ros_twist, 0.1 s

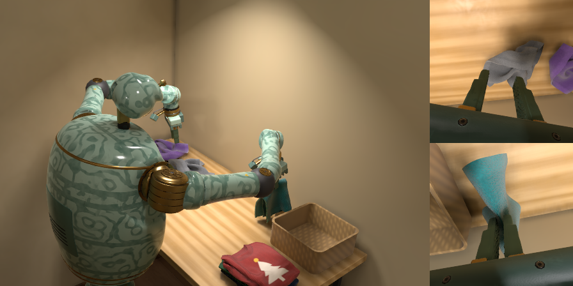R 653 -119 164, 24 0 -97, -1 100 0, 8. L 525 358 213, 17 1 -99, 34 94 7, 35. Base. Camera -548 -1109 1041, 60 68 -42, 76 -64 6

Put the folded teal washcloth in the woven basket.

right_twist: {linear: {x: 0.005, y: -0.031, z: -0.008}, angular: {x: 0.09, y: 0.04, z: 0.01}}
right_gripper: {position: 0.005}
left_twist: {linear: {x: 0.000, y: 0.000, z: 0.000}, angular: {x: 0.00, y: 0.00, z: 0.00}}
left_gripper: {position: 0.035}
cmd_vel: {linear: {x: 0.000, y: 0.000}, angular: {z: 0.00}}
